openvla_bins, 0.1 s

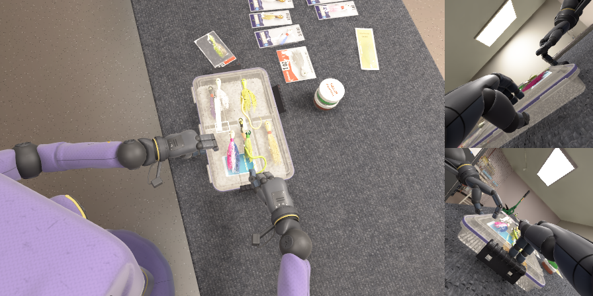R 103 91 978, -16 -19 97, -15 -97 -21, 0, tips 44 84 67, 26 42 107, 7 42 107. L -42 3 1014, 59 8 81, -75 43 50, 26, tips 17 -23 105, 26 -65 107, 7 -65 107. Camera 1000, 6 -34 -94

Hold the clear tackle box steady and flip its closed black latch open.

128 130 128 128 128 128 0 128 128 128 128 128 128 128 128 128 128 128 128 128 128 128 35 128 128 128 128 128 128 128 128 128
